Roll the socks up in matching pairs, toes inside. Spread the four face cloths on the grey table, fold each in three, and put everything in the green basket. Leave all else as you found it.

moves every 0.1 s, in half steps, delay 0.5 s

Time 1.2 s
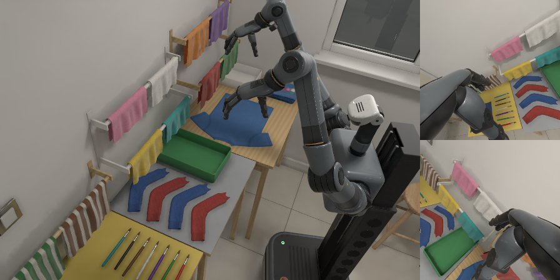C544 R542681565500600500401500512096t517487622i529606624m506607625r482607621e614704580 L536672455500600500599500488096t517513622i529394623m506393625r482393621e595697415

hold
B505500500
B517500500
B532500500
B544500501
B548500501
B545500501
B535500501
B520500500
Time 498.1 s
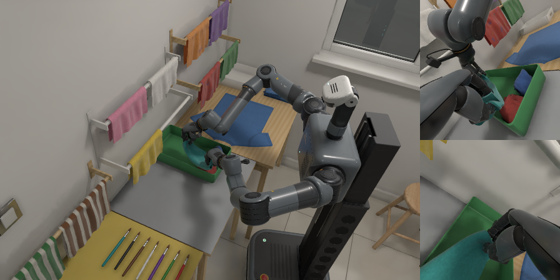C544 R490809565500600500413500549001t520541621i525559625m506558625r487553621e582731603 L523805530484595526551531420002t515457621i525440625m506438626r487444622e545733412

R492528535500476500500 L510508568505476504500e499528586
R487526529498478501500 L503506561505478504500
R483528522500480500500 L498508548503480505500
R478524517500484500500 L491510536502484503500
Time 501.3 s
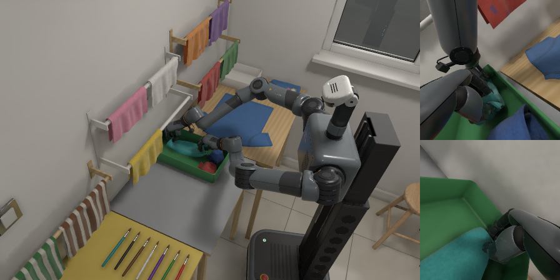C544 R468833591493600501401493510000t520542621i525559625m506558625r487552621e575747596 L512828571470593520577536448001t514457621i525441625m506437626r487444622e549758465

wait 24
R500500500499500503500t501525488i498480492 Lt507476488
Rt500516494i499486495m500494497r500503500 L502498499t505486494i499513495m500511496r500500499
R502500499499500503500t498500500i500497498m500500499r499508500 L503496498t504503501i500502499m500503498r500495499
R502498499t497492502i500501500m500502500 L503496498t503509503i500499500m500502499
R501498502502500503500t497486502i501506500m500507500r499508500 L503494498t503516502i501492500m500496498r499491499
R499494503503500505500t497489502i500502500m500503500r500504500 L507490496t502510502i500496500m500500499r500497500
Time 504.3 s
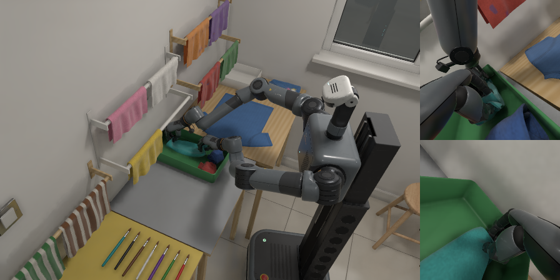C544 R468833591493600501401493510000t520542621i525559625m506558625r487552621e576747597 L512828571470593520577536448001t514457621i525441625m506437626r487444622e549758465

R500484500500500507500t498486501i501506500m500507500r499507500 L511476491501500502500t501512500i501493500m500494499r499493500
R499472498500500512500t499492500i500501500m500501500r500503500 L515458487502500503500t500502500i500499500m500499500r500498500
R497464499501500513500t500493500i500505500m500504500r499506500 L517446481503500505500t500505500i501494500m500493500r499493500e482466473
R497460499501500513500t501501500i500501500m500501500r500503500 L519444477504500507500e483466471
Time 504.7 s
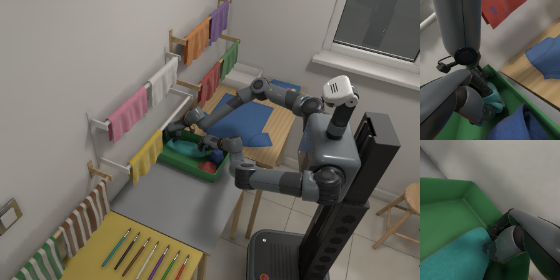C544 R468833590490600501401490510009t518536623i525561625m506561625r486560621e577748598 L513827571470593520577536448011t516466623i525439625m506438625r486439621e549758464

R502466496501500513500t501501500i500503500m500503500r500504500 L518450471503496505500e486472471
R505474493501502513500i500502500m500503500r500503500 L517460465503492505500i500498500r500498500
R508480491502504511500 L514468460503492505500
R514480488502502511500t500499500i500502500 L512472454503492505500
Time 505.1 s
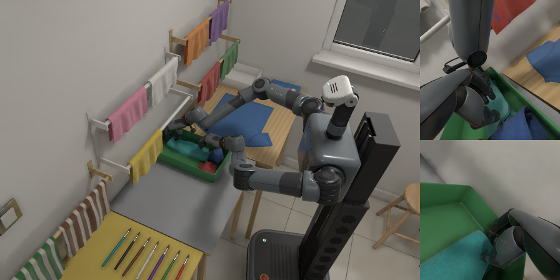C544 R467827591483598502402483510025t516524624i525566625m506566625r486565621e581748601 L516819568468592522576539448024t517474624i525434625m506433624r486433621e546753460

R517482486501502513500m500501500r500501500 L509474444503490505500e490486459
R519488485500502512500 L507480445502490503500e492486463
R514494492501502506500 L505490465
L502498487500498500500
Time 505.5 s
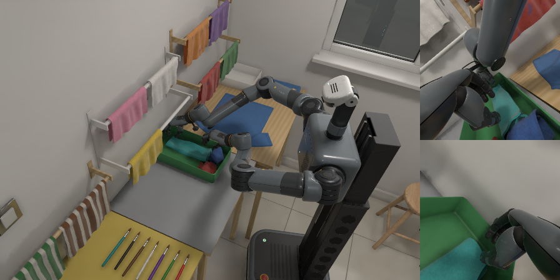C544 R467821590474597503404474512027t517525624i525568625m506569625r485569621e586750605 L519810562463590523576543452031t517477624i526429625m506429624r485429621e543749453

hold
hold
hold
hold
